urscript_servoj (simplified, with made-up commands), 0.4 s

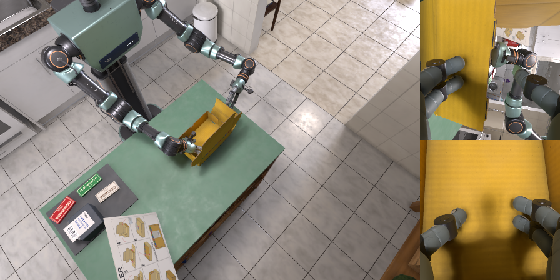R joints 33 -9 61 28 -86 4, 604 -23 23, 9 58 -81, 99 -3 10, 50, tips 0 -34 146, 12 32 147, -12 33 147. L joints 34 21 51 95 -91 87, 610 207 140, 19 -96 -21, 4 -21 98, 55, tips 0 36 146, 12 -35 146, -12 -37 146. Torso joints 795. Base. Camera 1003 -370 1251, -27 30 -91, 76 65 -1
right: servoj([0.5806, -0.1561, 1.0625, 0.4832, -1.4975, 0.0718])
right: rq_move(154)
right: set_thumb([0.000, -0.034, 0.146])
right: set_index([0.012, 0.032, 0.147])
right: set_middle([-0.012, 0.033, 0.147])
left: servoj([0.6002, 0.3633, 0.8818, 1.6542, -1.5901, 1.5101])
left: rq_move(144)
left: set_thumb([0.000, 0.036, 0.146])
left: set_index([0.012, -0.035, 0.146])
left: set_middle([-0.012, -0.037, 0.146])
set_torso([0.795])
set_base([0.000, 0.000, 0.0000])

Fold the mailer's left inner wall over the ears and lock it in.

right: servoj([0.5684, -0.1579, 1.0320, 0.4690, -1.4502, 0.0464])
right: rq_move(150)
right: set_thumb([0.000, -0.034, 0.147])
right: set_index([0.012, 0.032, 0.146])
right: set_middle([-0.012, 0.035, 0.148])
left: servoj([0.6929, 0.2816, 0.6924, 1.7012, -1.6660, 1.4060])
left: rq_move(122)
left: set_thumb([0.000, 0.041, 0.146])
left: set_index([0.012, -0.040, 0.147])
left: set_middle([-0.012, -0.044, 0.146])
set_torso([0.794])
set_base([0.000, 0.000, -0.0001])
